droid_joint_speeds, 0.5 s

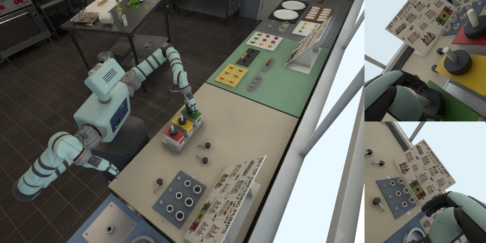R joints 136 125 -73 127 148 -117 74, 337 -376 301, 0 0 -100, 100 -1 0, 57, tips 12 5 104, 20 74 105, 5 74 105. L joints 111 82 -83 120 106 -65 52, 509 168 143, -1 2 -100, -84 54 2, 42, tips 14 -11 104, 20 -66 105, 6 -66 105. Torso joints 168. Base. Camera 768 -604 1019, -25 59 -77, 95 31 -7

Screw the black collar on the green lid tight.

[0.00, 0.00, 0.00, 0.00, 0.00, 0.00, 0.00, 0.29, 0.000, 0.000, 0.000, 0.000, 0.000, 0.000, 0.000, 0.000, 0.000, -0.37, -0.26, 0.39, -0.71, 1.46, -0.56, -2.42, 0.66, 0.000, 0.000, 0.000, 0.000, 0.000, 0.000, 0.000, 0.000, 0.000, 0.000, 0.000, 0.000, 0.000]
